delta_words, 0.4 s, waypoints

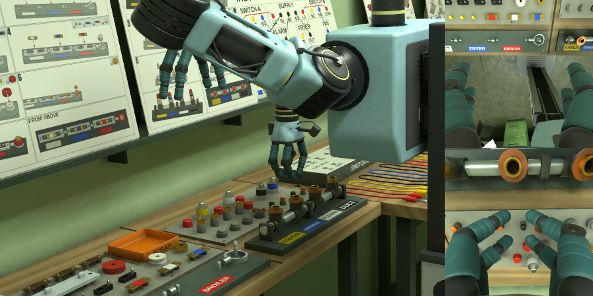R 140 492 1788, 0 100 0, -60 0 -80, 17, tips 19 -17 131, 19 16 131, -19 16 131, -19 -16 131. L -66 208 1403, 0 100 0, 60 0 80, 112, tips 19 66 131, 19 -66 131, -19 -66 131, -19 66 131. Base. Camera 597, -1 23 97, 100 5 0

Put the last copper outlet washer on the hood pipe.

R left 42 down 4 near 16 tipnear 6 cw 27 tipright 2 open 26t500488500i500514500m500514500r500486499 L left 1 B500500500
